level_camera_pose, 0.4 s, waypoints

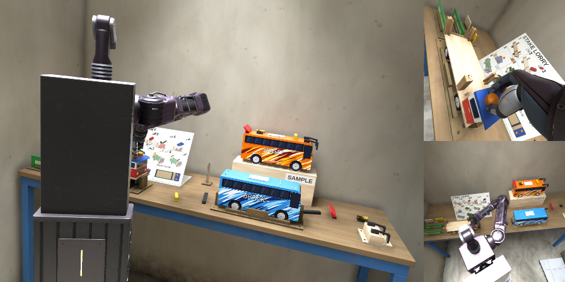R -329 407 1428, 0 100 0, -35 0 94, 18, tips 8 25 104, 20 53 105, 6 57 105, -8 34 49, -18 34 44. Base. Camera 1358, 2 20 98, 99 -11 0
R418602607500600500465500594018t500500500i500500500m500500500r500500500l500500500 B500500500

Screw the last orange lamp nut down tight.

R418602607500600499491501600002t509529488i498489496m499484493r499501499l500501500
